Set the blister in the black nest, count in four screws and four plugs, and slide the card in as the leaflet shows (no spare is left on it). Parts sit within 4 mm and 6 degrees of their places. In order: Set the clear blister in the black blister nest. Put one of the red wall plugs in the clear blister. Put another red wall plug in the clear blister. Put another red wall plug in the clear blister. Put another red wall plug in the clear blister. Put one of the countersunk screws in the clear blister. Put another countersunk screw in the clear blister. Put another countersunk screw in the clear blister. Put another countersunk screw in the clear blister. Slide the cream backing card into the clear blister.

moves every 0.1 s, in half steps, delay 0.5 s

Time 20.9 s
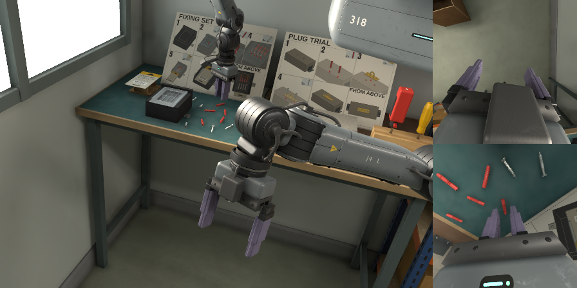C531 R521658605500600500437500578025e494530566 L519628384485596477423503564094e613598405

R499540496
R500536494500502500500
R501522497501502502481
R500510500
R500504500
hold
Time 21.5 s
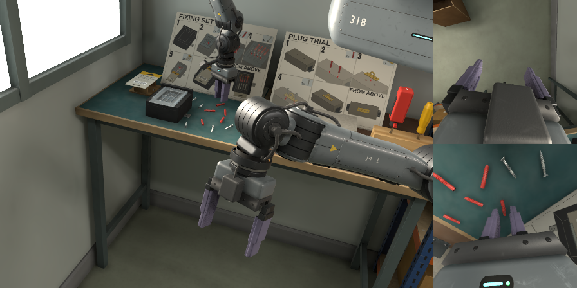C531 R521663604500600500437500578025e494535566 L519628384485596477423503564094e613598405

hold
hold
hold
hold
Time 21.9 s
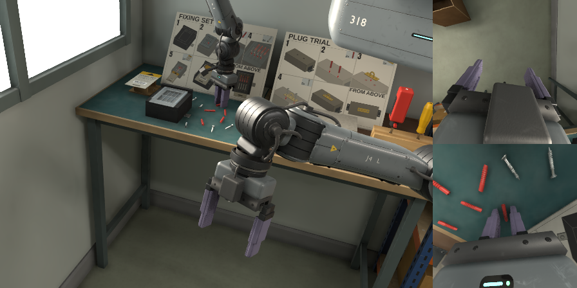C531 R521666604499600500438500578025e495538565 L519628384485596477423503564094e613598405

R500500500500500500497
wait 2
R500492500
R495480498
R471462492500490500500
R445448485500478500500e491418499
R426436479502472499500
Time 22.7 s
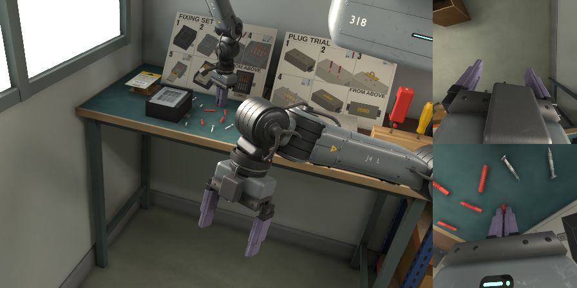C531 R521666604499600500438500578007e495538565 L519628384485596477423503564094e613598405

R415428474501466497500
R407432469499464498500
R403442470500466500500
R398470468500466500500
